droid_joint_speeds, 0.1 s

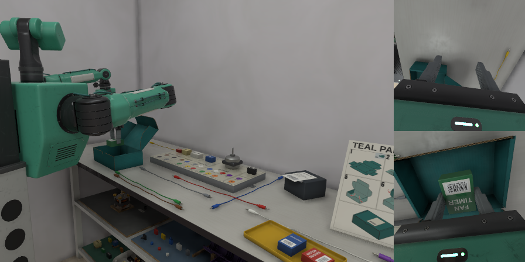R joints 96 7 -99 87 97 -82 102, 566 76 903, 0 0 -100, 40 92 0, 55. L joints 102 33 -91 61 95 -94 -84, 762 287 1044, 8 -3 -100, 92 -38 9, 68. Torso joints 562. Base. Camera -639 -919 1254, 90 39 -19, 40 -92 1

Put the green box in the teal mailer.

[-0.21, -0.47, -0.02, -0.69, -0.09, 0.04, -0.20, 0.52, 0.00, -0.01, 0.00, 0.00, 0.00, 0.00, 0.00, 0.38, 0.000, 0.000, 0.000, 0.00]
